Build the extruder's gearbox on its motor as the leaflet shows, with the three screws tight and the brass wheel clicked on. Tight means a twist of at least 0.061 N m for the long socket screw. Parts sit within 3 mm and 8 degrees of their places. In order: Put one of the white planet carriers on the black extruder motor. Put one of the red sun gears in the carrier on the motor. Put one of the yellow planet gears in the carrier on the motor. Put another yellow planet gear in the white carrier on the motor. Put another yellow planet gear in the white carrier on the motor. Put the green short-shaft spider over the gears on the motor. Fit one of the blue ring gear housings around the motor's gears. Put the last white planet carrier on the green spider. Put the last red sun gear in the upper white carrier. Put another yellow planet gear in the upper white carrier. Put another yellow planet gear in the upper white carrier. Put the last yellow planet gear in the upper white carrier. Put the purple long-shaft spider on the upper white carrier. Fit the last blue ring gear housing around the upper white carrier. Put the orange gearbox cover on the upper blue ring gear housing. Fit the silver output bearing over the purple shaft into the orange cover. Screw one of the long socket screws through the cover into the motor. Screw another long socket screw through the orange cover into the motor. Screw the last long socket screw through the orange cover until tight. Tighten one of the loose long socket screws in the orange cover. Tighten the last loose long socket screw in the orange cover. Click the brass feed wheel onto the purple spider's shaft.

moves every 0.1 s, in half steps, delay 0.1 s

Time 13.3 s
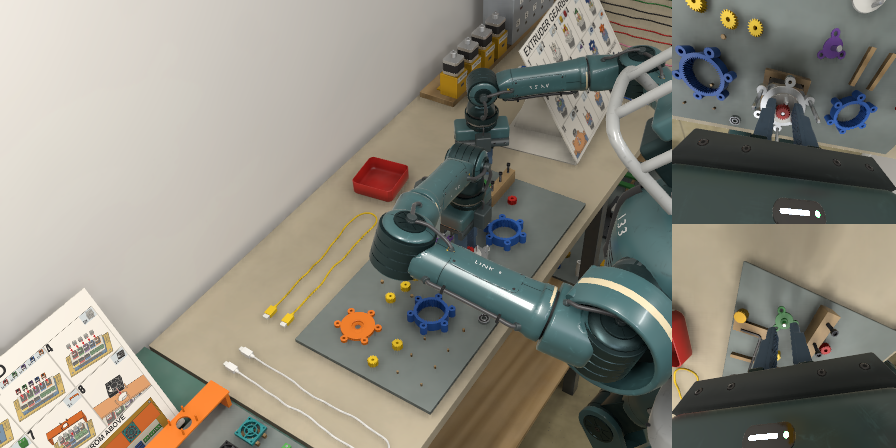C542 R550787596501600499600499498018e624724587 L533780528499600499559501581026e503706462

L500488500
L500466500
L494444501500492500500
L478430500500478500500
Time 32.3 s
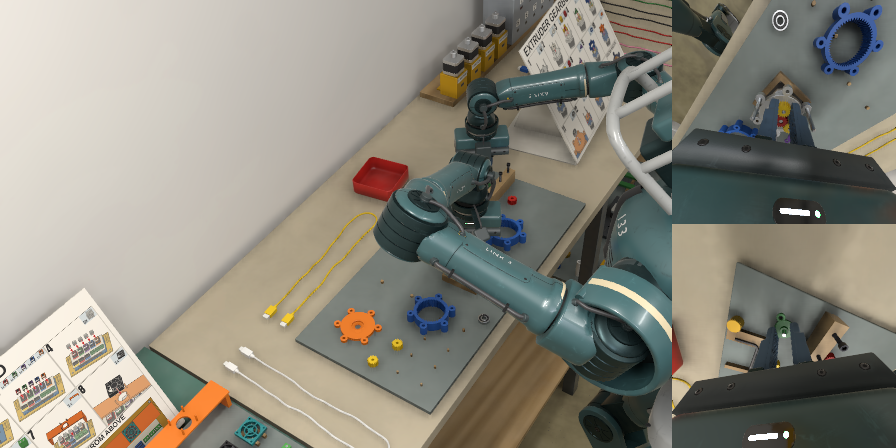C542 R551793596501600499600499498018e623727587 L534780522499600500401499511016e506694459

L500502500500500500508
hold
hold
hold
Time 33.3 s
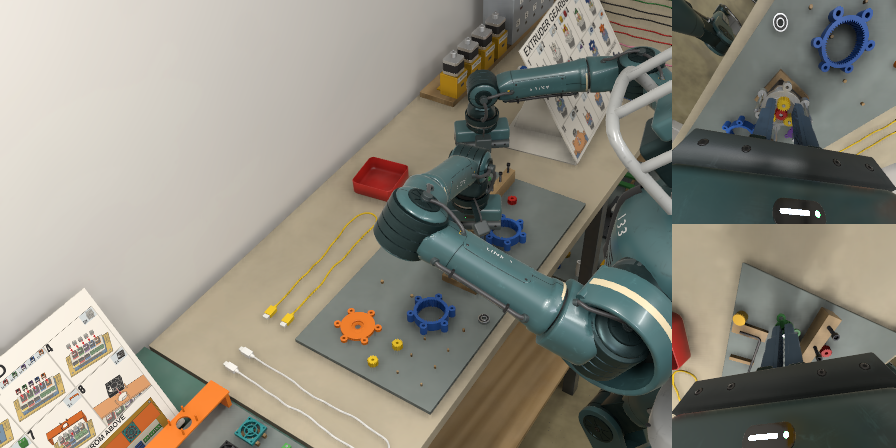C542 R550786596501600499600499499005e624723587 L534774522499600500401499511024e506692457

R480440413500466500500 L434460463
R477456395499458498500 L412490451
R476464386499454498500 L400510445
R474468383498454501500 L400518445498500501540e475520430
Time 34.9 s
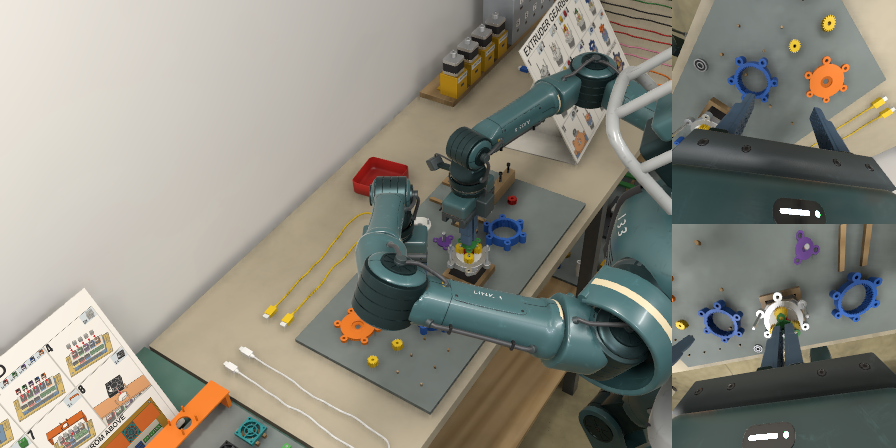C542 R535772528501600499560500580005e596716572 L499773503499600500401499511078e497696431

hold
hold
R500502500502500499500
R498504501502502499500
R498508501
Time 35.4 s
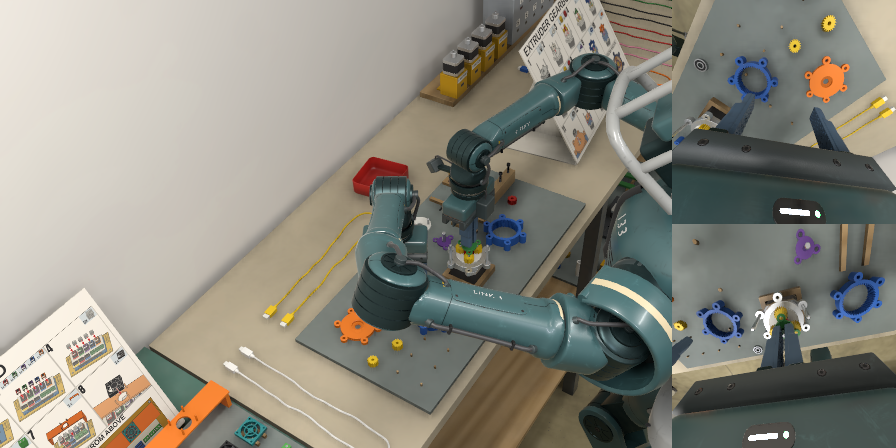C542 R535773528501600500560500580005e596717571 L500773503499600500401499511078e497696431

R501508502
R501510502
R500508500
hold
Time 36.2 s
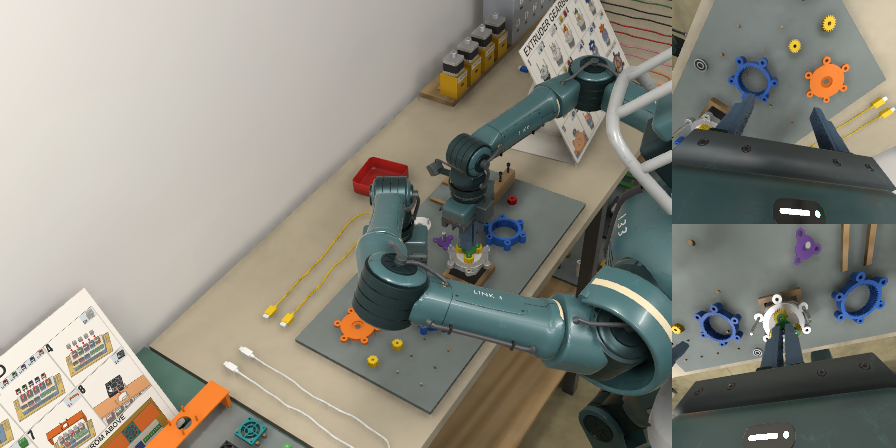C542 R535775528501600500561499579010e596718571 L500773503499600500401499511078e497696431

R500500500
R501486502
R499462503500502500500
R494448516500518500500e504466498
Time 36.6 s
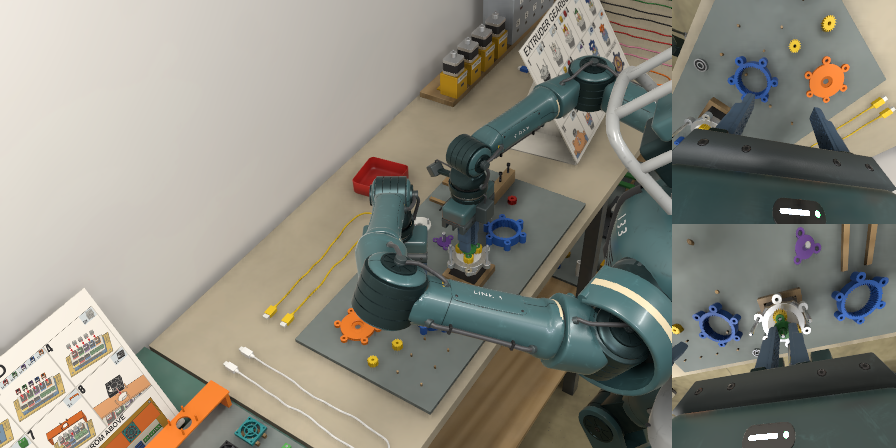C542 R535775528501600500561499579015e596717571 L499773503499600500401499511078e497696431

R488448538500544500500
R483464562500570500500
R477488579500588500500
R475506589500600500540 L506500499500504500500
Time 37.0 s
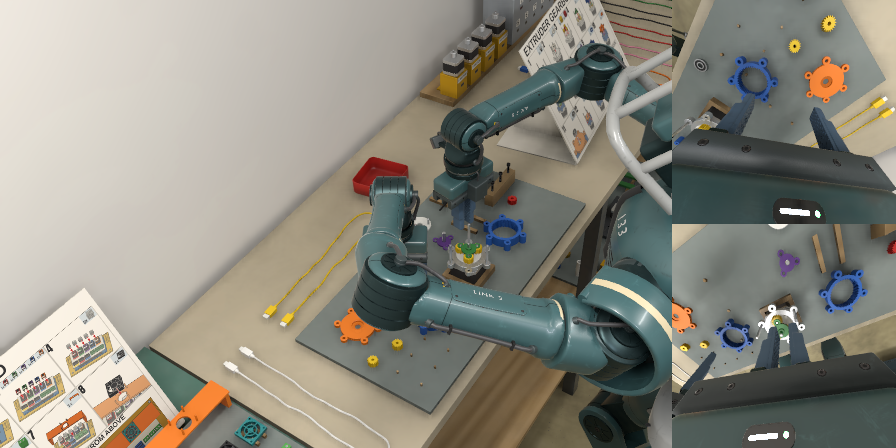C542 R533765535501600500581499559015e598712572 L500773503499600500401499511078e497696431

R473512594500606500540 L517500499500512500500
R472512597500608500540 L538520497500528500500
R471510595500606500536 L563554495498544501500
R476514582501592502500 L567572493499544498500
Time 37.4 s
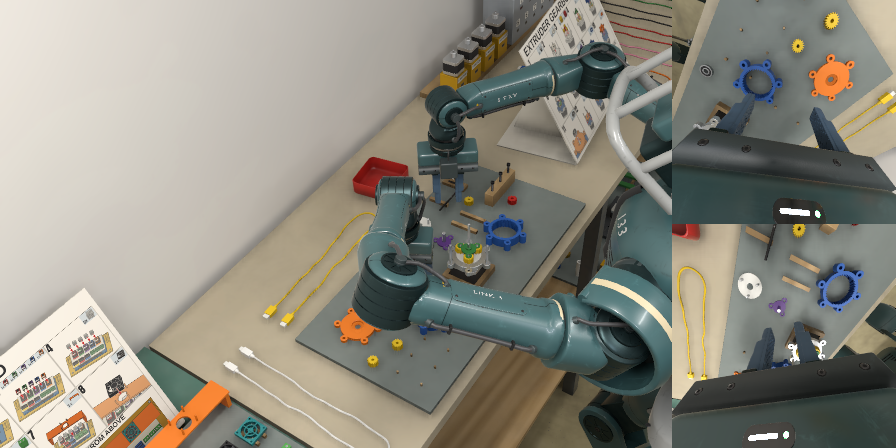C542 R528766555501600499599499488033e600713574 L503774503499600500402499521078e497696431

R482520560503568501500 L550564494499532498500
R489520535503540501500 L526540495500518500500
R495510513500516500500 L510518498
hold
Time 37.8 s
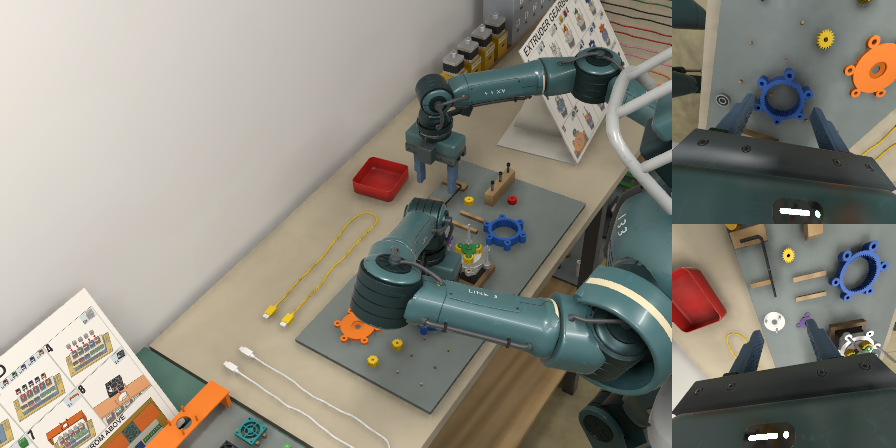C542 R524770568501600499580499440060e598715573 L514787501499600499410500544078e496701435

hold
hold
hold
L500510500
L500522500
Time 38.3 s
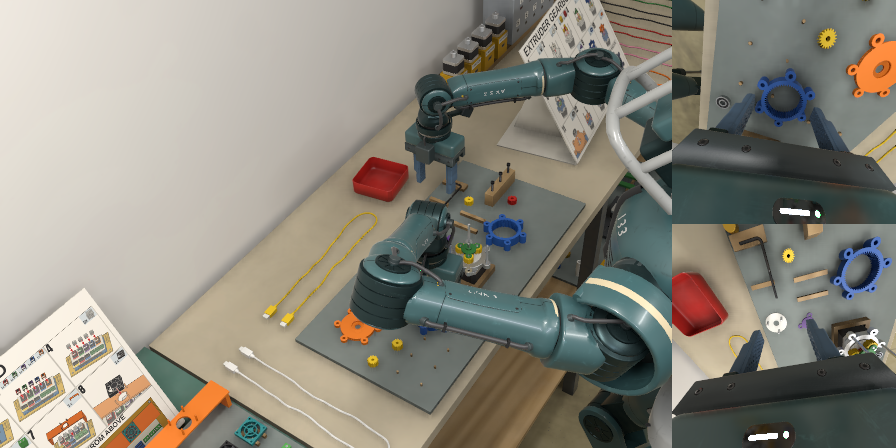C542 R524770568501600499579499439060e598715573 L514787501499600499410500544078e496701435

L499530498
L499526498
L500516500
L500506500500500500460
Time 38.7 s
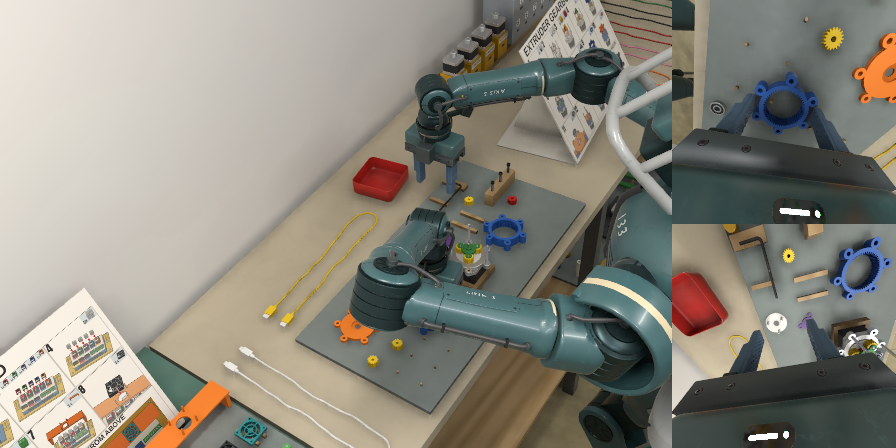C542 R524770568501600499580499439060e598715573 L514792501499600499410500544078e496704436

L500502500500500500460
L500500500500500500460
L500500500500500500460
L500500500500500500490
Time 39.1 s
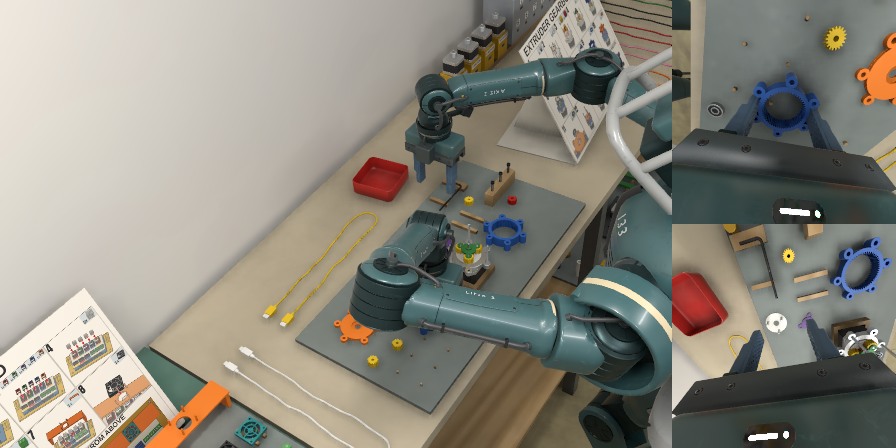C542 R524770568501600499580499439060e598715573 L514793501499600499410500544065e495704437

L500500500500500500490
R497502499 L500496500500500500490
R488504498500496500500 L500474500e504482494
R476512495500492500500 L498446501e507470486
R462542492500488500500 L498426501e508464479
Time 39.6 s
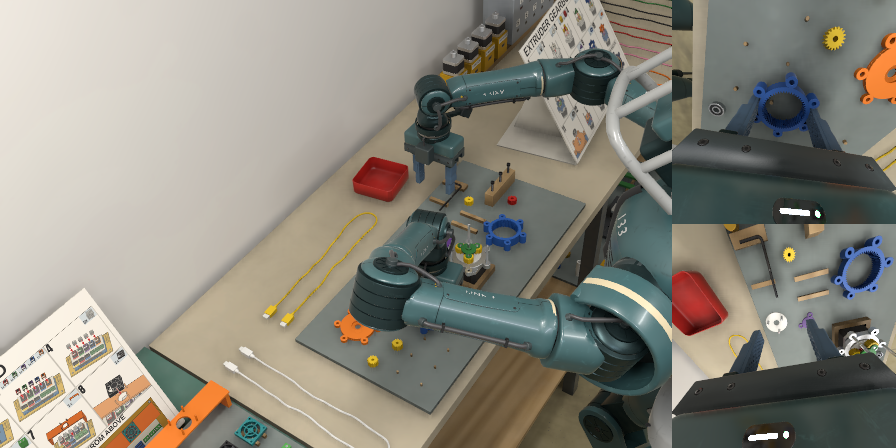C542 R523771568501600499580499440060e597715572 L514791501499600499410500544065e496703436

R454574489500484500500 L503416501e510462478
R465580493501488502500 L508412509500508500500e513462490
R483562496501494502500 L519414524500520500500e515464509
R496532500 L542434552500540500500
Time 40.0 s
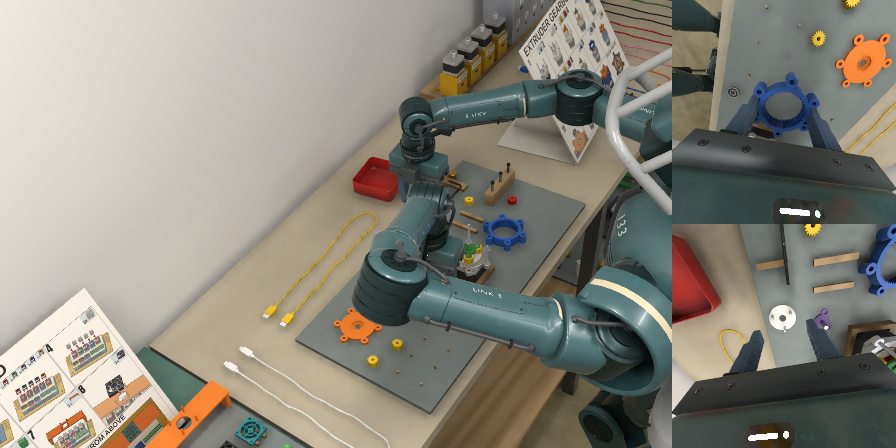C542 R515783566501600498585498448060e589722566 L514775502499600500411500546065e498695433

L561456576498560501500
L571480591498572501500
L573494595500574500500
R500500500 L557508572502556499500
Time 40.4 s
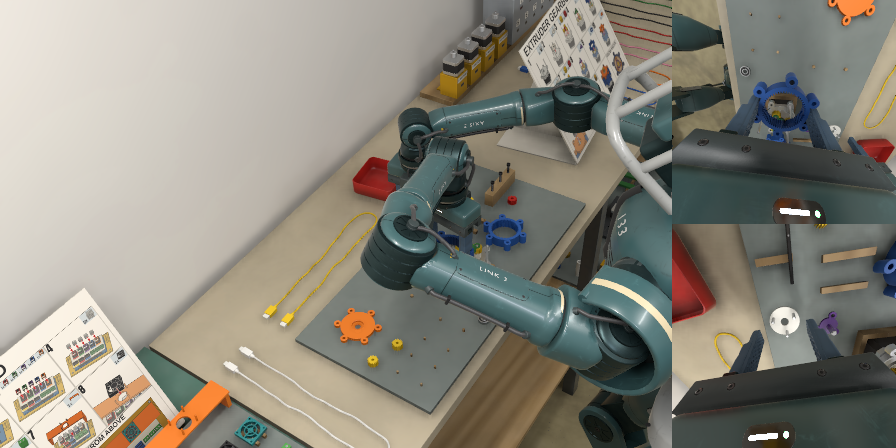C542 R514787566501600499586499448060e589724565 L525764517499600499435500576065e502692447

L537514545502536499500e519510549
L515512520502516499500
hold
hold
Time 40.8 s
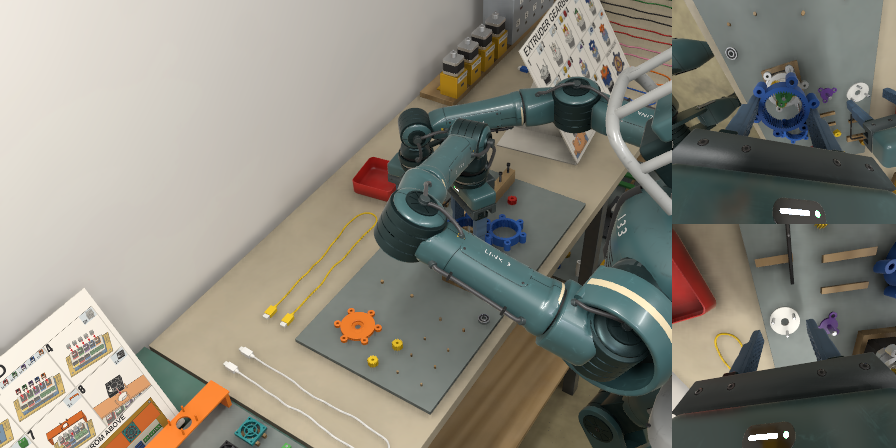C542 R514787566501600499586499448060e589724565 L534766527499600499460500592065e506694460

L500500500500500500500
R500502500
R502516499 L500502500
R502530499 L502504499
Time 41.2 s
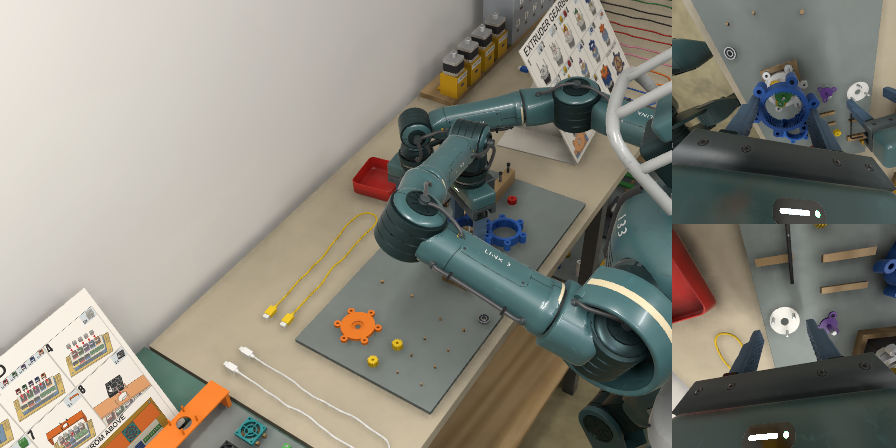C542 R514787566500600499586499448060e589724565 L534766528499600500460500592065e506694460

R502538499 L502514499
R500534500 L500522500
R500524500 L499534498
L500540500
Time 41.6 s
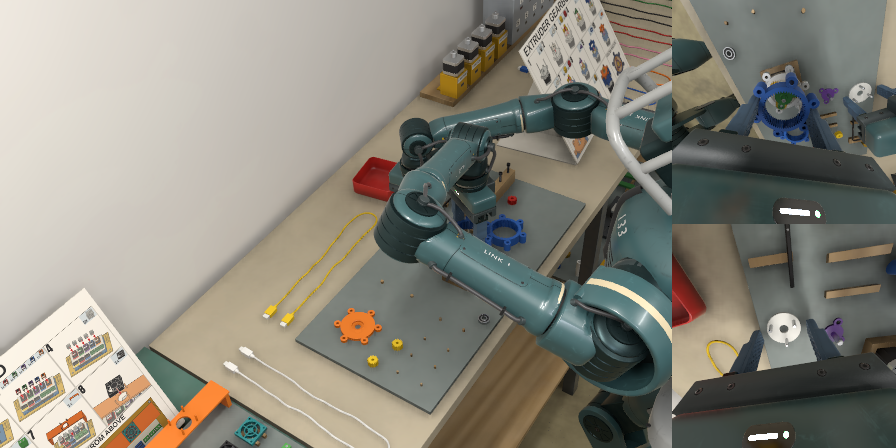C542 R515794566501600499586499448060e589728565 L534769527499600499460500592065e506696460

L500538500
L500532500
L500526500502500499500
L500522500
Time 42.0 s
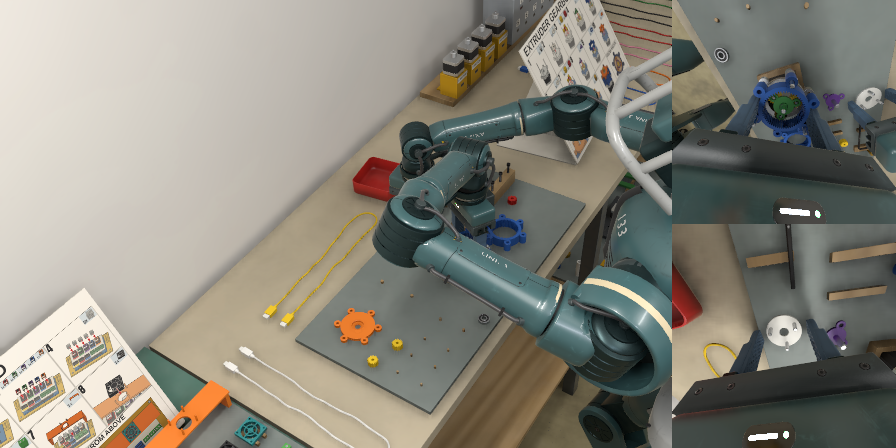C542 R515795566501600499586499448060e589729565 L534777527499600500460500592065e505699461

L500512500
L500504500
hold
hold
R500502500500500500460 L500502500500500500510
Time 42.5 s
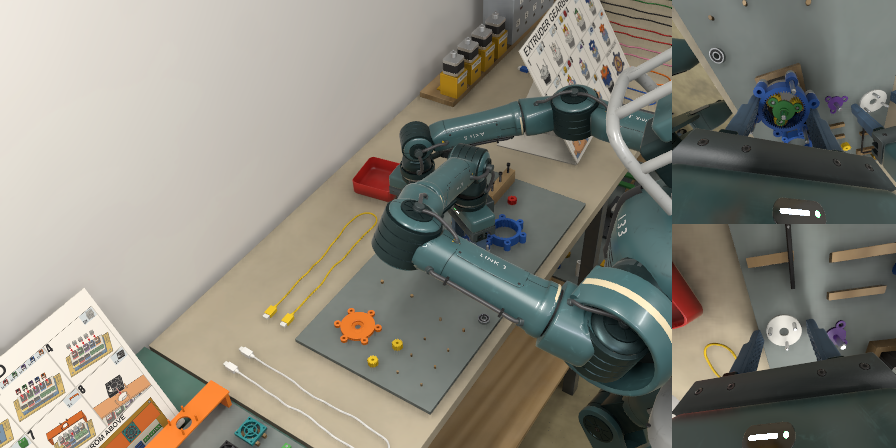C542 R515795566500600499586499448060e589728565 L534779527500600500460500592065e505701462

R500500500500500500460 L500502500500500500509
R500500500500500500460
R500500500500500500460
R500500500500500500490
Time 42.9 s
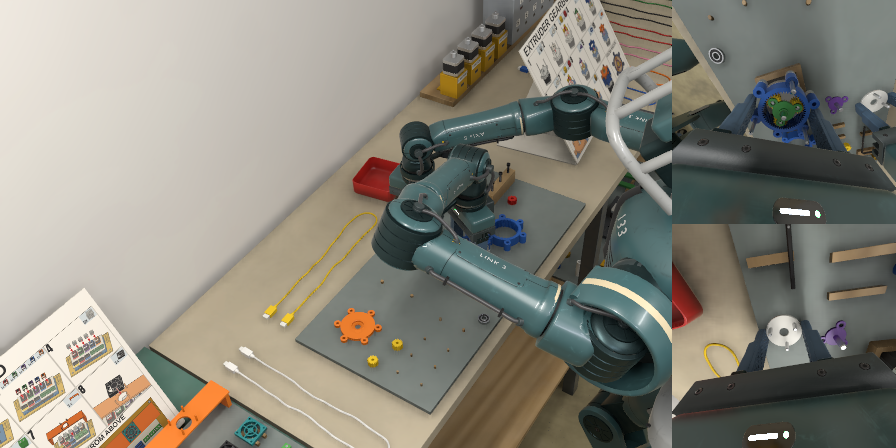C542 R515795566500600499586499448046e589729565 L534780527500600500461500592074e505701462

R500500500500500500490
R500500500500500500490 L500488500
L500466500
R500486500 L492444492500504500500
R500464500 L477430477500514500500e494466461
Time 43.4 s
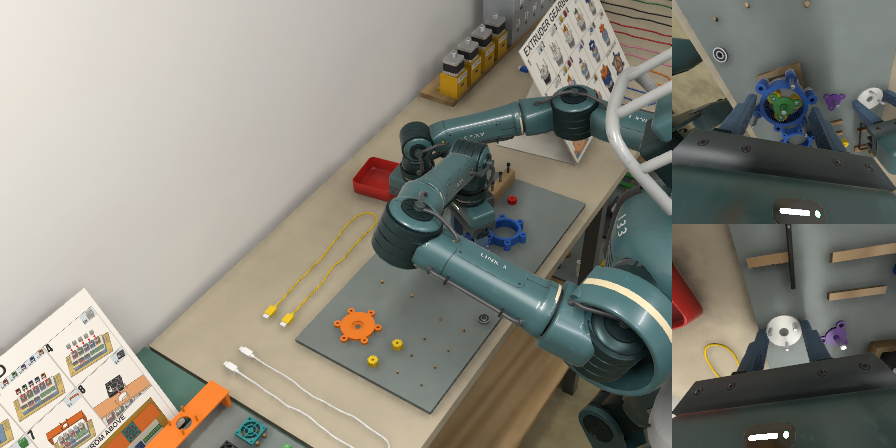C542 R515795566501600499586499448046e589729565 L534775527500600500461500592074e505700461

R500438500 L459444454500528500500e482474438
R501424497 L438476431500542500500e468498416
R507416486499496498500 L425508415498550501460e463518403
R516418467499490498500 L419522411498554501460e466526395
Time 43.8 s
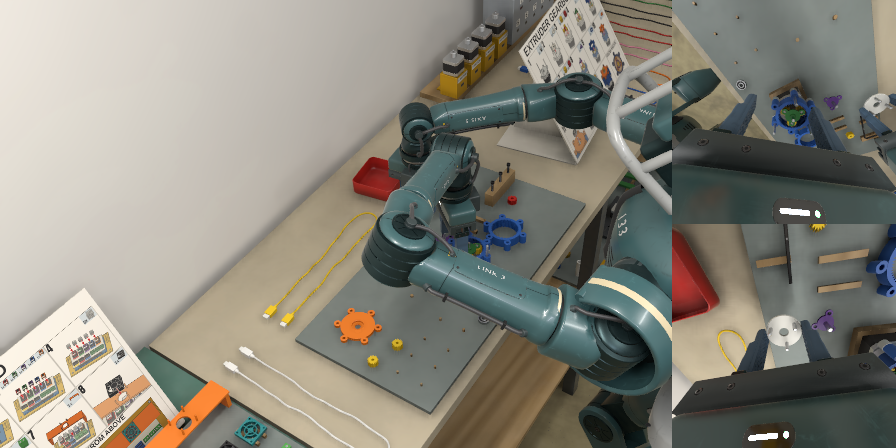C542 R515782566500600499586499448046e589723566 L524766516500600500483500598073e501695449

R531430445500482500500 L420526410498554501460e474532398
R546452419500474500500 L420528410498554501500e482532397
R555470400499468498500 L425532415500552500500
R559478392499466498500e518476512 L430540423500546500500
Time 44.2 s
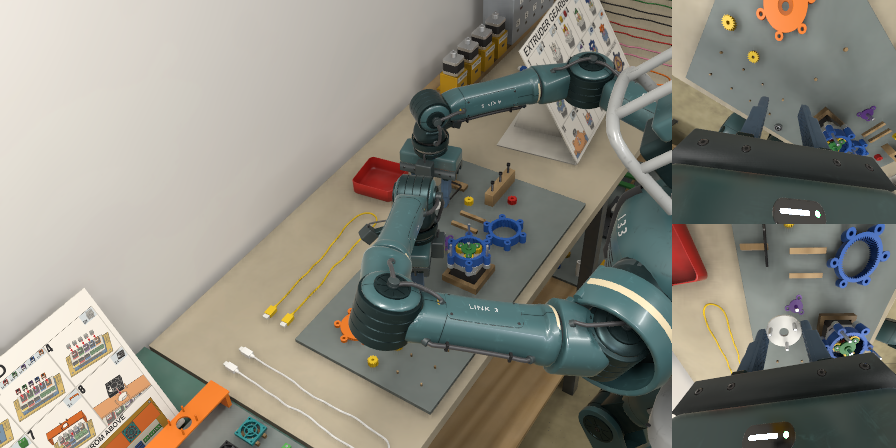C542 R522769552500600499592500462046e594714569 L508772497500600499521500598038e496702427

R557486395499468498500e510476504 L446550440498536501500
R555494400499468498500e504484500 L466558460498524501500
R545510422499474498500 L481558480498514501500
R524528455 L490552491
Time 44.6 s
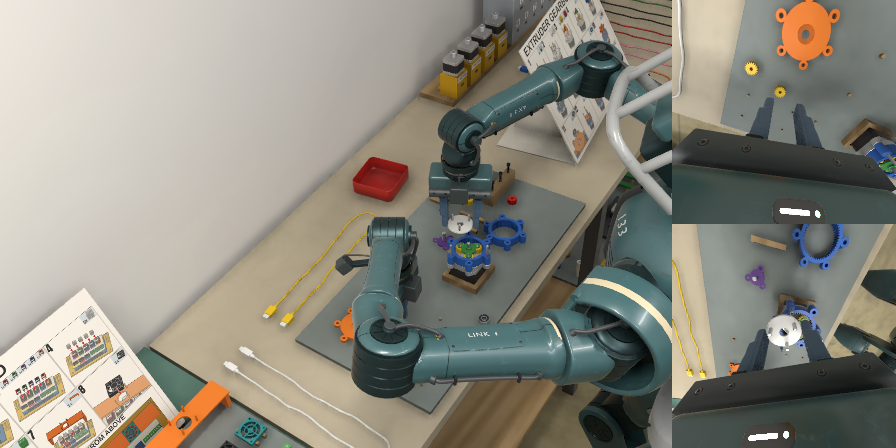C542 R534766531501600500599499484046e597710571 L498783486501600499543501590029e495709414

R507534482497496499500 L497536497500502500500
R502520495
L500504500
R500500500
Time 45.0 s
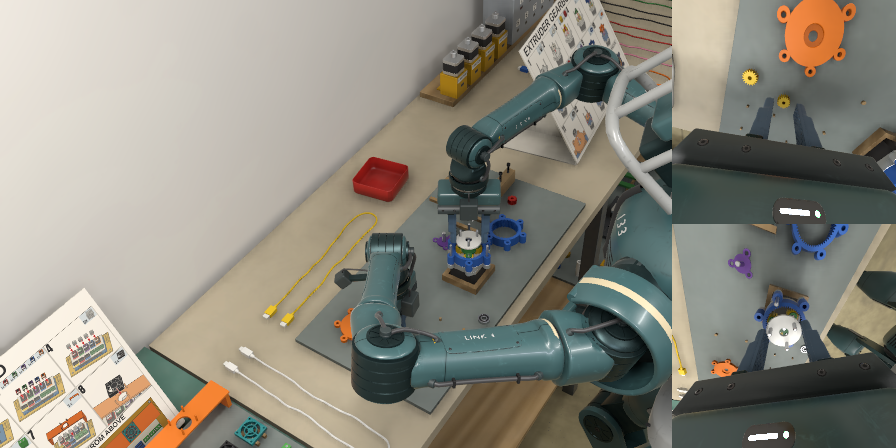C542 R536771528501600499599499488046e596712571 L497789485501600499545501589029e494712413

hold
hold
R500510500
R500520500
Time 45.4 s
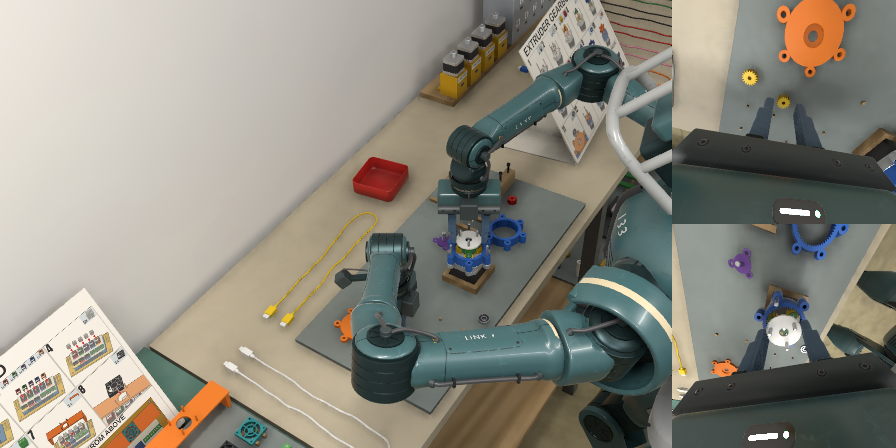C542 R536771528501600499599499488046e596712571 L497789485501600499545501589029e494712414

R500526500
R500524500
R500516500
hold
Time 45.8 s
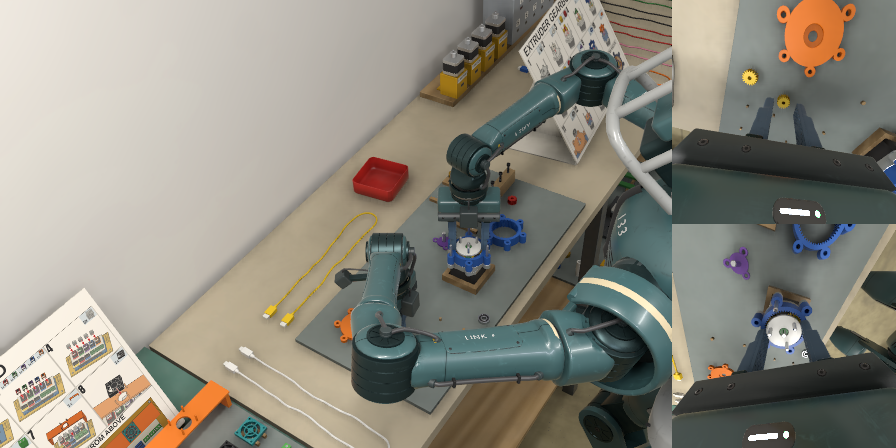C542 R536776528501600499599499488046e596715571 L497789485501600499545501589029e494712414

hold
R500502500500500500510
R500502500500500500509
R500502500
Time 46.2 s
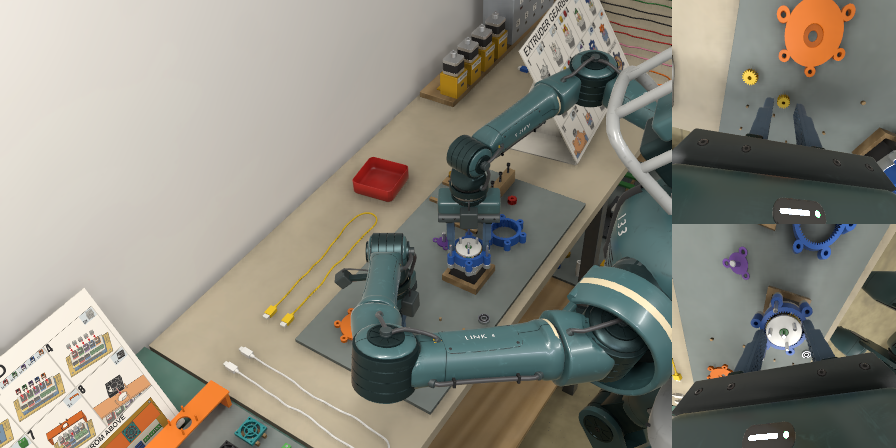C542 R536776528501600499599499488056e596715571 L497789485501600499545501589029e494712414

hold
R500496500
R501474502
R504452509500498500500
R521446534500494500500
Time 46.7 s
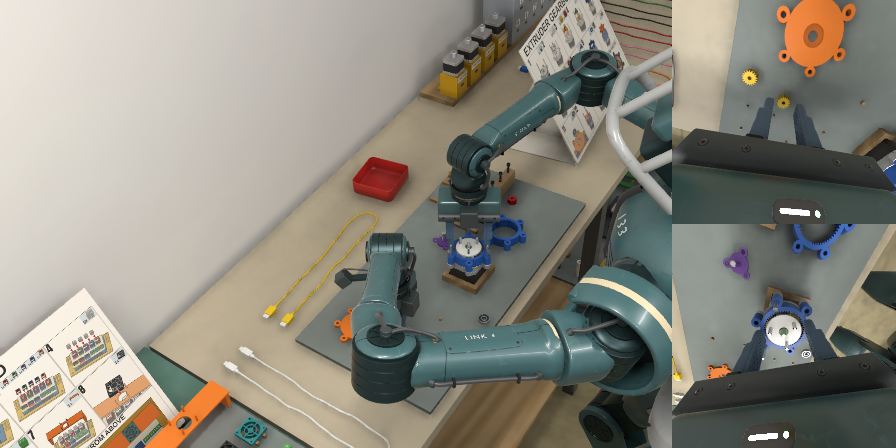C542 R536774528501600499599499488055e596714571 L497789485501600499545501589029e494712414

R538456564500488500500
R554488590500482500500
R559518603500478500475
R563536608500478500500
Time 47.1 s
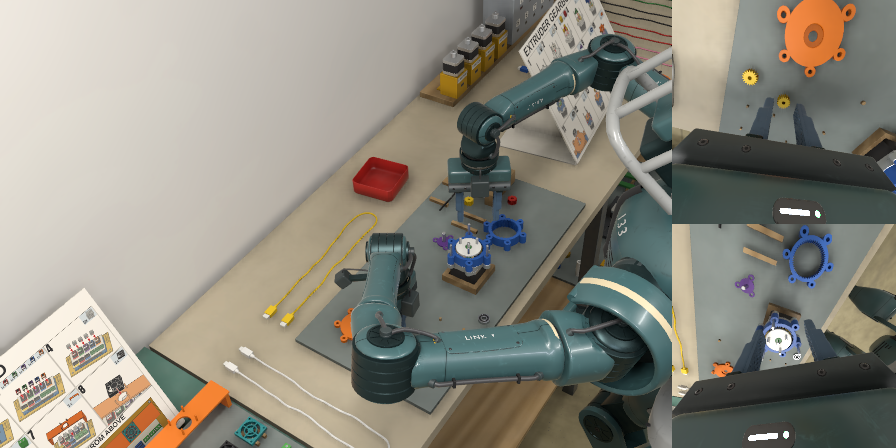C542 R543766540500600499600499496055e607711578 L497789485501600499545501589029e494712414

R563540608500478500500
R563540608502478499500
R563540606502478499500e588518523
R554548592502482499500e572516515
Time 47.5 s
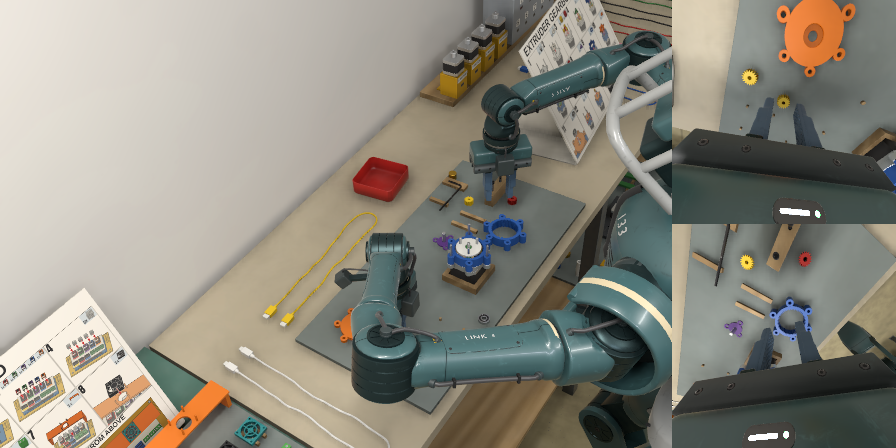C542 R556774562500600499599500512030e626717587 L497789485501600499545501589029e494712414

R541554572500486500500
R524556542500492500500
R510550519502496499500
R502530506
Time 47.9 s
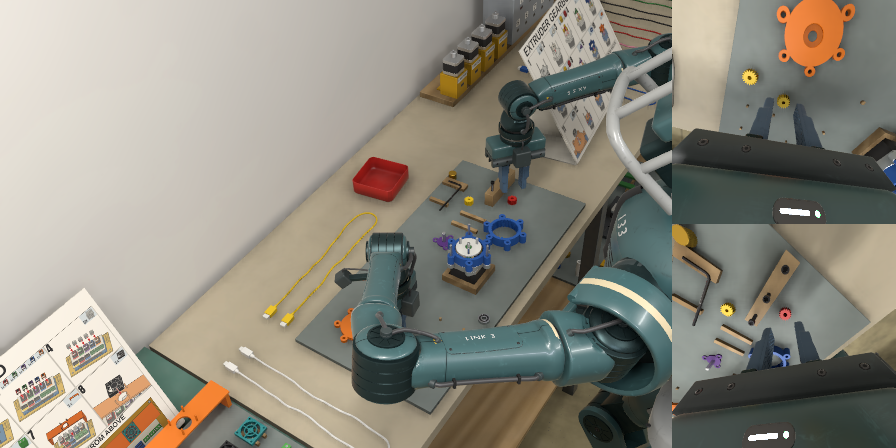C542 R565785577500600499598500522030e638721589 L497789485501600499545501589029e494712414

R500510500
hold
hold
R500512500500498500500
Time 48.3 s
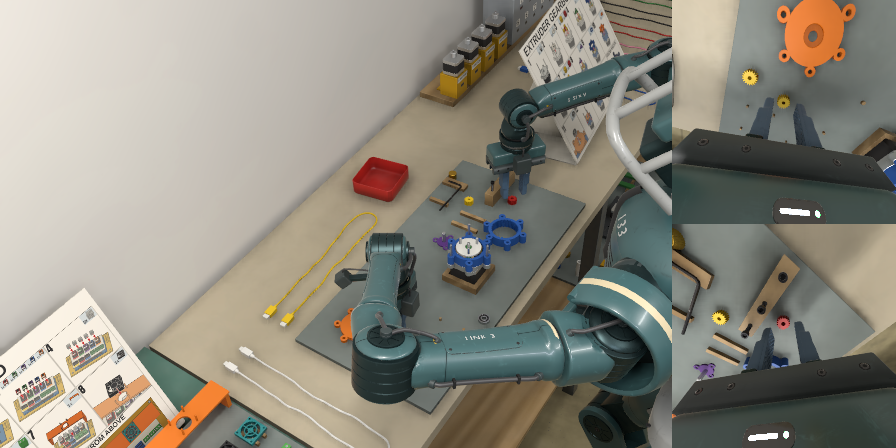C542 R565789578501600500597499523030e638723590 L497789485501600499545501589029e494712414

R500522500500496500500
R500528500
R500524500
R500516500
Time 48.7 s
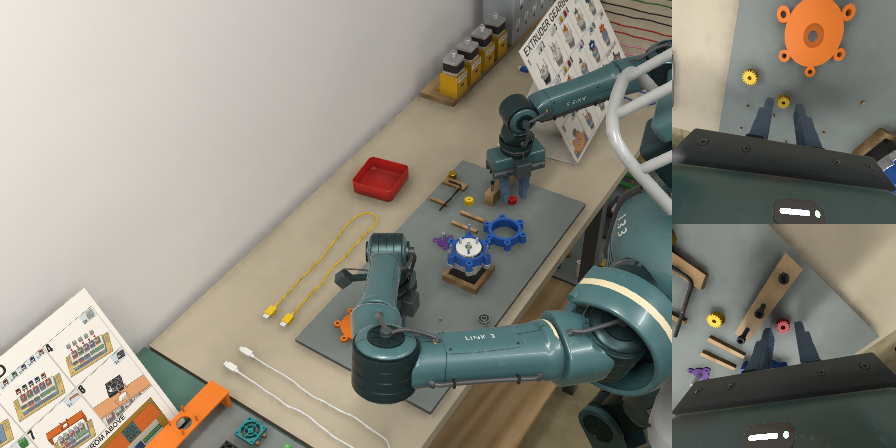C542 R565792578501600500597499525030e638724589 L497789485501600499545501589029e494712414

R500506500500500500470
hold
hold
hold
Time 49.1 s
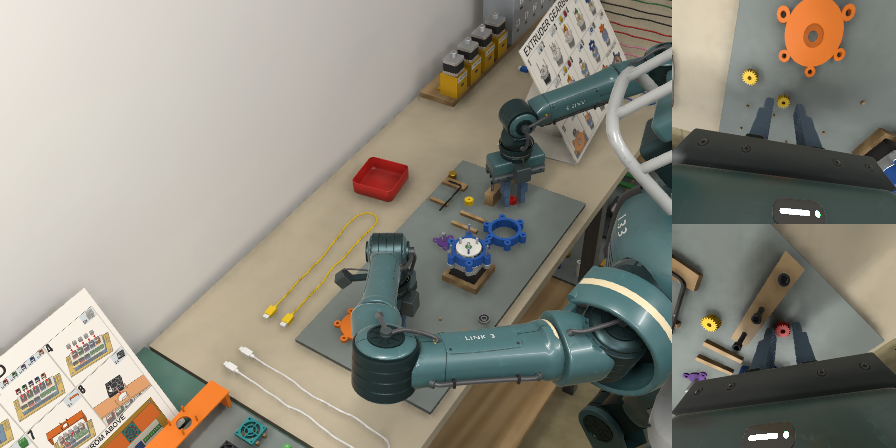C542 R565794578501600500597499525019e638725589 L497789485501600499545501589029e494712414

R500500500
hold
R500496500
R498474496
R493450490500502500500
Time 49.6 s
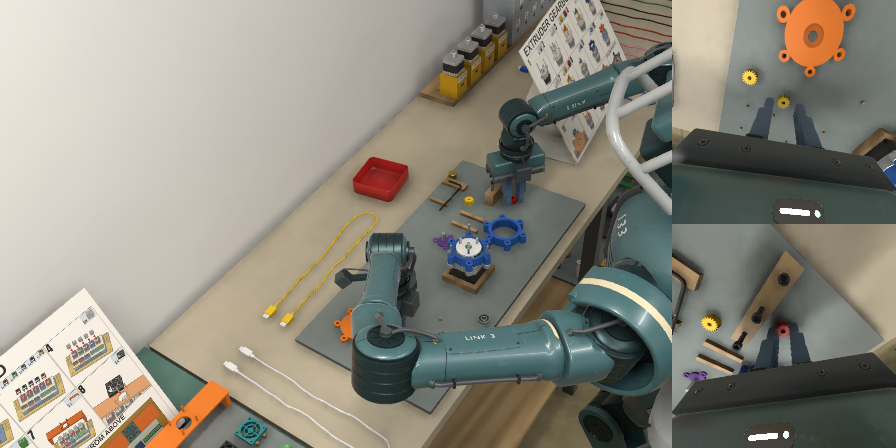C542 R565794578501600500597499525016e638725589 L497789485501600499545501589029e494712414

R481434465500508500500
R464430437499514498500
R450438413499518498500
R442448401500520500500e417470479
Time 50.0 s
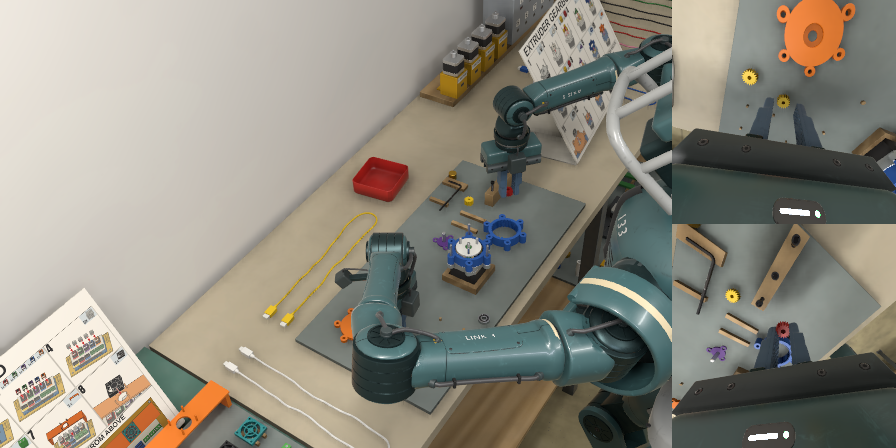C542 R560780569501600500598499518016e633720589 L497789485501600499545501589029e494712414

R437452394500520500500e411464470
R439454393500522500500
R439454393500522500500
R440456395498522501500
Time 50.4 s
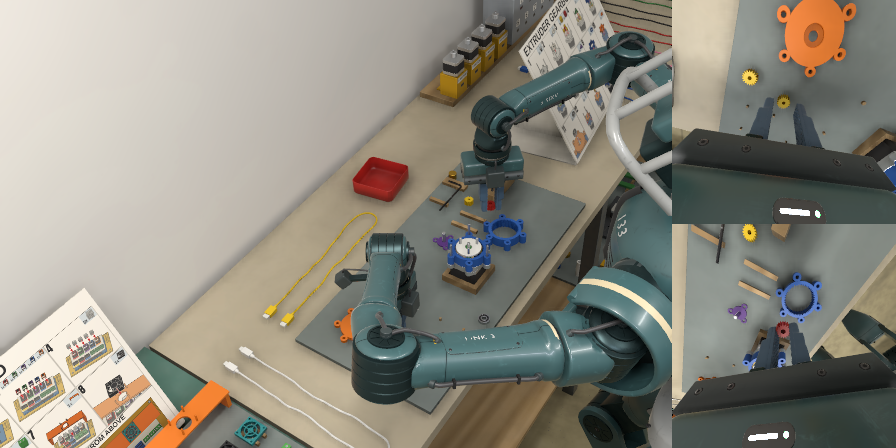C542 R547770547502600500600498502016e615714583 L497789485501600499545501589029e494712414

R443472402498520501500
R451492416501518502500
R469518448
R486534478500504500500
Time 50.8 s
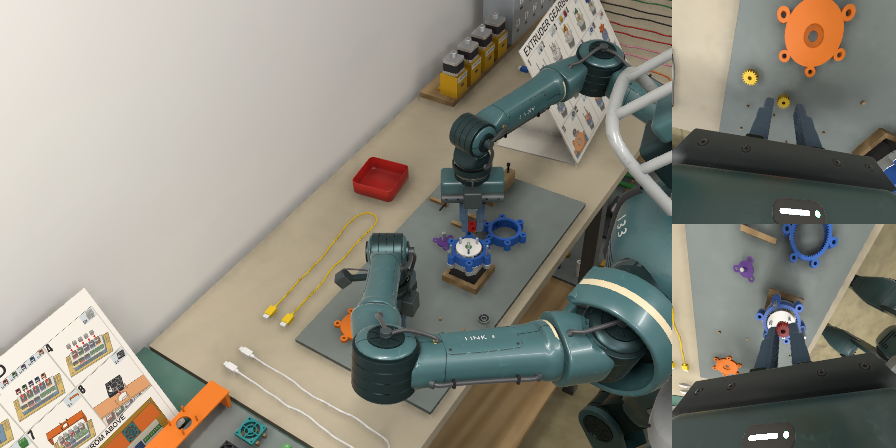C542 R536765528501600500599499489016e598710572 L497789485501600499545501589029e494712414

R496528495498502501500
hold
hold
hold
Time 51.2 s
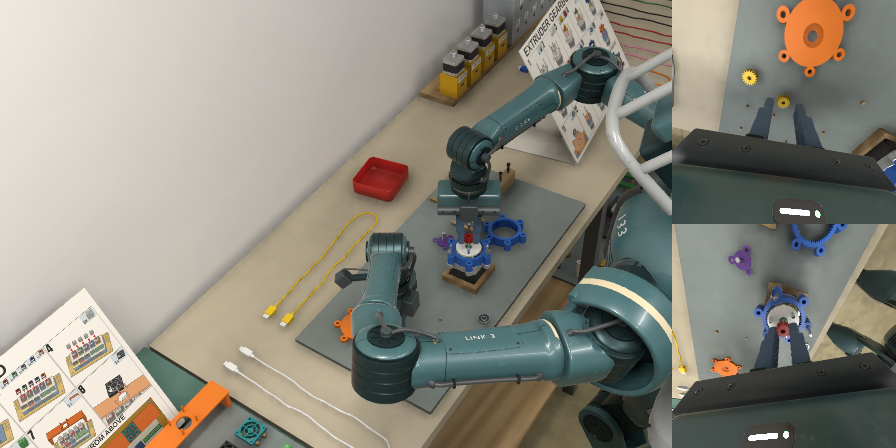C542 R535770526501600500599499488016e595712570 L497789485501600499545501589029e494712414

R501508502 L500510500500508500500
R501518502 L500522500501514502500
R501524502 L500528500500512500500
R500522500 L500524500
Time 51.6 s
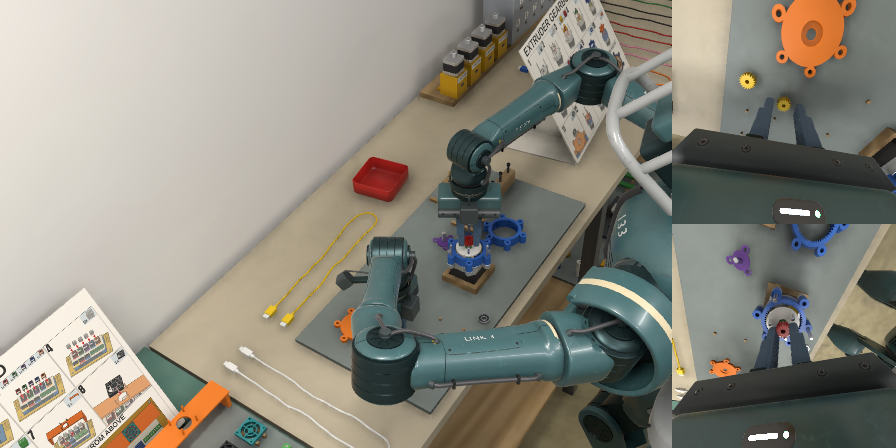C542 R535772526501600500599499488016e596713570 L497792485500600499550501586029e494713414

L500514500
L500506500
R502502499
hold
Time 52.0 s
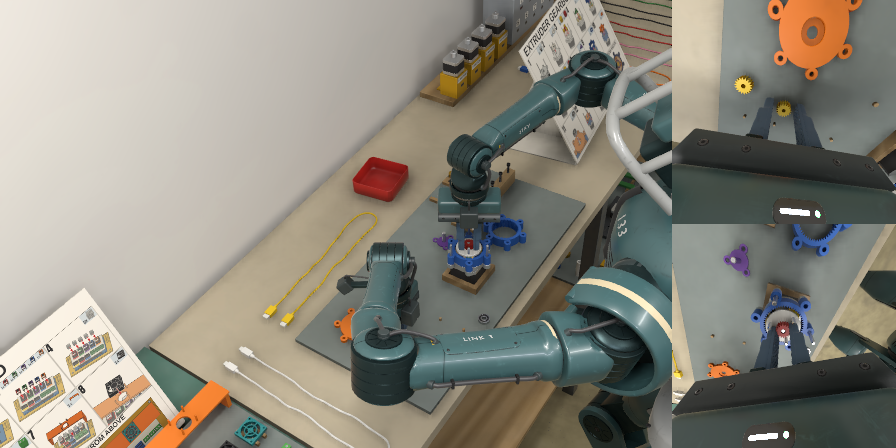C542 R535774526501600500599499488016e595715571 L497795485500600499551501586029e494715415

R500502500
hold
R500502500500500500510 L500500500500500500471
R500502500500500500508
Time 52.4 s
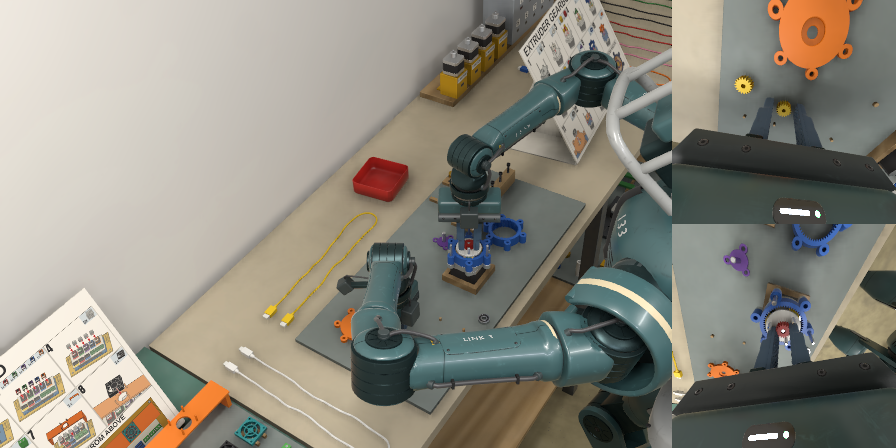C542 R535774526501600500599499488016e595715571 L497795485500600499551501586029e494715415

hold
hold
R500496500 L500496500
R501476502 L501476502
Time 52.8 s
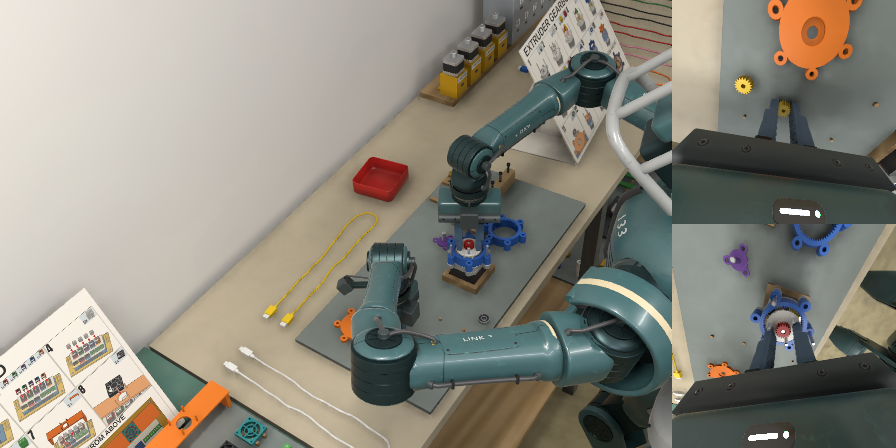C542 R536775526501600500599499488024e595715571 L497795485500600499551501586016e494715415

R501456508500504500500 L506452508e503472503
R504450535500516500500 L523434527501504502500e503462523
R509460566500530500505 L542428552500506500500e501464548
R511494593500542500500 L556434576498508501500e501468574
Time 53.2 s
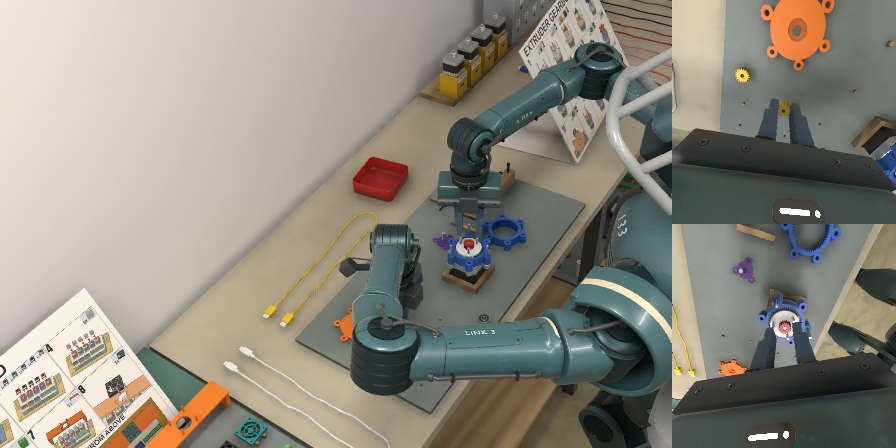C542 R536766531501600500598499480024e597711572 L500784489500600499552501585016e494710416

R513524607500548500500 L564444590500508500500e505468594
R514542614500552500500 L570452592500508500500e512468599
R514542616500552500500 L572452593500508500500e519470601
R516544613500552500500 L572452593500508500500e527472599
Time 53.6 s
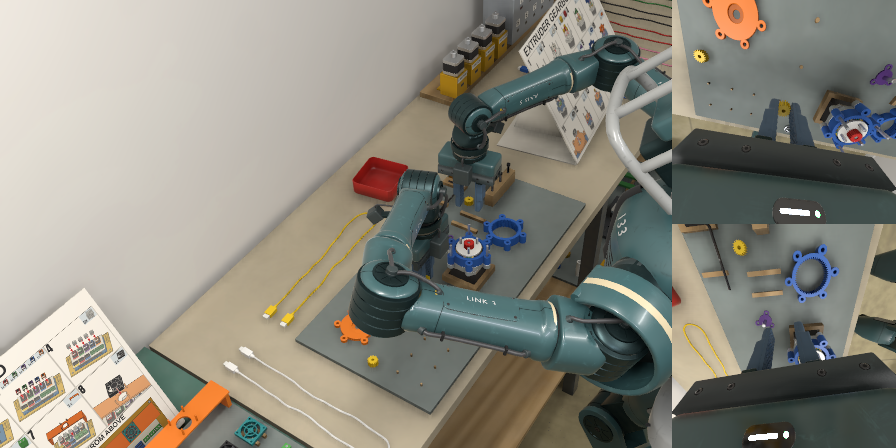C542 R539771553501600499585499448029e607713579 L514772507499600499557501582016e495703434

R515544613502550499500 L570454592501508497500e533478597
R514548605500546500500 L563470586501508497500e536484589
R512550589500540500500 L555492572500506500500e533498577
R506552556500526500500 L535518546501504502500e520510552
